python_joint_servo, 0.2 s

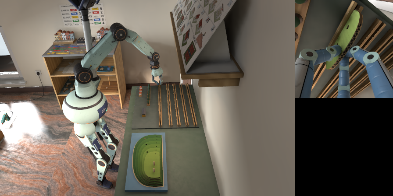R joints -41 41 96 -12 31 35, 443 366 922, 16 6 -99, 95 26 17, 1, tips 0 -13 145, 5 4 146, -6 4 145. Torso joints 320. Base. Camera 879 -1192 1909, -27 77 -57, 95 30 -6
arm.servo_j([-0.712, 0.718, 1.670, -0.214, 0.548, 0.609])
arm.gripper.move(0.001)
arm.move_thumb(0.000, -0.013, 0.145)
arm.move_index(0.005, 0.004, 0.146)
arm.move_middle(-0.006, 0.004, 0.145)
torso.move(0.320)
base.move(0.000, 0.000, 0.000)

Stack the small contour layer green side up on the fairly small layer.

arm.servo_j([-0.726, 0.655, 1.727, -0.277, 0.516, 0.684])
arm.gripper.move(0.030)
arm.move_thumb(0.000, 0.012, 0.129)
arm.move_index(-0.025, -0.014, 0.117)
arm.move_middle(0.024, -0.014, 0.118)
